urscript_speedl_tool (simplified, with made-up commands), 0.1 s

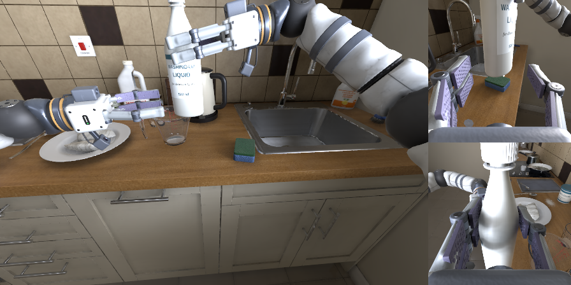R -68 13 376, -97 23 -8, -9 -2 100, 48. L -130 121 352, 94 0 35, 35 0 -94, 78. Camera 322, 0 53 85, 100 0 0

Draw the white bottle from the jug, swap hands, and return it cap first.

right: speedl(in_tool([0.000, 0.000, 0.000, 0.00, 0.00, 0.00]), a=5)
right: rq_move(172)
left: speedl(in_tool([-0.005, -0.033, 0.037, -0.55, 0.05, 0.03]), a=5)
left: rq_move(89)
